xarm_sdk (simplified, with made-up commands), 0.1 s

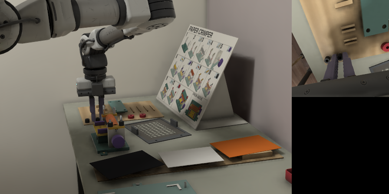R 435 454 741, -1 0 -100, 99 10 -1, 13. Base. Camera 429 -958 1191, 10 96 -27, 99 -12 -3
arm.set_servo_cartesian([434.6, 453.5, 741.0, -179.6, 0.0, 95.9])
arm.set_gripper_position(99)
base.move(0.0, 0.0, 0.0)

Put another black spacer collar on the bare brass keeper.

arm.set_servo_cartesian([435.1, 453.3, 745.5, -179.7, 0.0, 96.0])
arm.set_gripper_position(75)
base.move(0.1, 0.0, 0.0)
